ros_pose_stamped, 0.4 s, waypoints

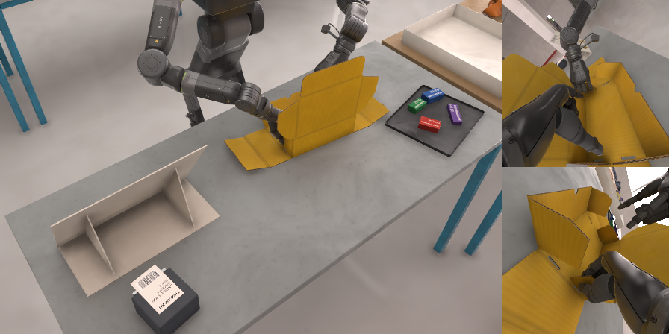R 487 -123 32, 39 0 -92, 0 100 0, 0, tips 15 39 123, 20 52 125, 2 49 124, -12 48 120, -27 47 108. L 445 58 134, 12 -13 -98, -14 98 -15, 72, tips 15 12 123, 15 -105 124, 6 -43 74, -10 -40 66, -21 -39 60. Base. Camera 1360 -866 1117, -56 39 -73, 56 83 1
right_pose: {position: {x: 0.4874, y: -0.1231, z: 0.0324}, orientation: {x: 0.000, y: 0.980, z: 0.002, w: 0.199}}
right_gripper: {position: 0.0000}
right_thumb: {thumb_x: 0.0150, thumb_y: 0.0392, thumb_z: 0.1232}
right_index: {index_x: 0.0203, index_y: 0.0515, index_z: 0.1251}
right_middle: {middle_x: 0.0020, middle_y: 0.0491, middle_z: 0.1242}
right_ring: {ring_x: -0.0120, ring_y: 0.0479, ring_z: 0.1205}
right_little: {little_x: -0.0272, little_y: 0.0472, little_z: 0.1083}
left_pose: {position: {x: 0.4454, y: 0.0582, z: 0.1338}, orientation: {x: -0.072, y: 0.993, z: -0.071, w: 0.054}}
left_gripper: {position: 0.0717}
left_thumb: {thumb_x: 0.0151, thumb_y: 0.0123, thumb_z: 0.1230}
left_index: {index_x: 0.0152, index_y: -0.1054, index_z: 0.1238}
left_middle: {middle_x: 0.0059, middle_y: -0.0432, middle_z: 0.0739}
left_ring: {ring_x: -0.0098, ring_y: -0.0402, ring_z: 0.0659}
left_little: {little_x: -0.0213, little_y: -0.0391, little_z: 0.0600}
base: {forward: 0.0000, left: 0.0000, turn_left: 0.000}

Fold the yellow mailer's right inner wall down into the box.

right_pose: {position: {x: 0.4865, y: -0.1249, z: 0.0254}, orientation: {x: 0.001, y: 0.981, z: -0.001, w: 0.192}}
right_gripper: {position: 0.0004}
right_thumb: {thumb_x: 0.0244, thumb_y: 0.0779, thumb_z: 0.1003}
right_index: {index_x: 0.0192, index_y: 0.0301, index_z: 0.1138}
right_middle: {middle_x: 0.0049, middle_y: 0.0376, middle_z: 0.1177}
right_ring: {ring_x: -0.0115, ring_y: 0.0456, ring_z: 0.1194}
right_little: {little_x: -0.0271, little_y: 0.0471, little_z: 0.1083}
left_pose: {position: {x: 0.4037, y: 0.1175, z: 0.1381}, orientation: {x: -0.075, y: 0.967, z: -0.197, w: 0.143}}
left_gripper: {position: 0.0718}
left_thumb: {thumb_x: 0.0150, thumb_y: 0.0125, thumb_z: 0.1230}
left_index: {index_x: 0.0152, index_y: -0.1051, index_z: 0.1244}
left_middle: {middle_x: 0.0060, middle_y: -0.0436, middle_z: 0.0747}
left_ring: {ring_x: -0.0098, ring_y: -0.0402, ring_z: 0.0657}
left_little: {little_x: -0.0208, little_y: -0.0393, little_z: 0.0591}
base: {forward: 0.0000, left: -0.0002, turn_left: 0.000}
